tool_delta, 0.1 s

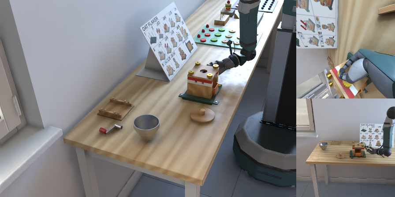R 242 766 1420, -74 -33 -59, -49 86 14, 6, tips 16 32 124, 16 60 125, 7 45 62. Base. Camera 849, -3 54 84, 100 5 0

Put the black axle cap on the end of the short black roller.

R499500501498501504494t501506499i501494498m500500500 B500500500
